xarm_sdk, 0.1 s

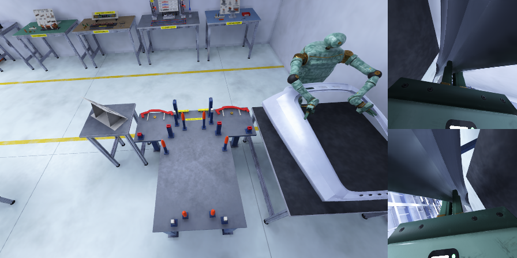R 667 -336 308, 76 -60 -25, -8 30 -95, 4. L 652 327 283, 75 61 -25, 7 31 95, 4. Base. Camera 1586 -1349 1481, -60 -1 -80, 5 100 -4
right.set_servo_cartesian([667.2, -336.5, 307.8, -104.6, 10.3, -130.6])
right.set_gripper_position(28)
left.set_servo_cartesian([651.7, 327.4, 283.2, 105.0, 11.2, 132.3])
left.set_gripper_position(32)
base.move(0.0, 0.0, 0.0)

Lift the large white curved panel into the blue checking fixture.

right.set_servo_cartesian([668.3, -337.6, 354.9, -100.0, 13.1, -128.2])
right.set_gripper_position(0)
left.set_servo_cartesian([652.8, 328.9, 333.3, 100.2, 13.3, 129.9])
left.set_gripper_position(0)
base.move(0.3, 0.1, 0.0)
